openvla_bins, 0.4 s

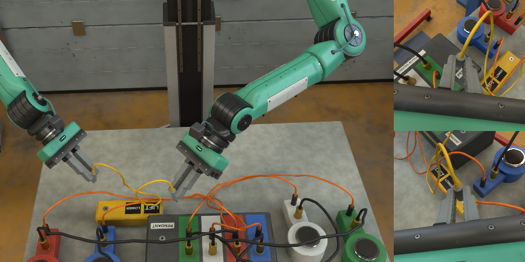R -255 102 1195, 66 73 19, -50 61 -62, 12. L -43 130 1096, -57 81 12, -61 -52 60, 12. Base. Camera 1108, 0 -68 -73

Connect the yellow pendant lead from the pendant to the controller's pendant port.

135 170 154 121 151 117 0 107 185 146 123 98 138 0 128 128 128
